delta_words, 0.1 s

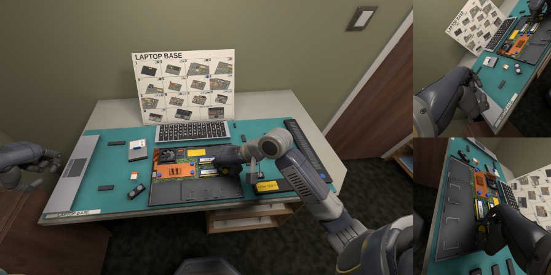R 66 556 317, 0 100 0, -91 0 41, 8, tips 18 31 107, 18 62 108, 6 45 62, -10 42 56, -22 42 51. L -383 388 205, 0 100 0, -34 0 -94, 7, tips 18 -31 106, 18 -63 108, 6 -44 74, -10 -40 66, -21 -39 60. Base. Camera 1430, 0 76 65, 100 0 0

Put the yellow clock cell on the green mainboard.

R down 1 tipaway 0 close 8t500502498i500496498m500499501r500501500l500500500 L right 0 open 1t500501500i500500500m500500500r500500500l500500500
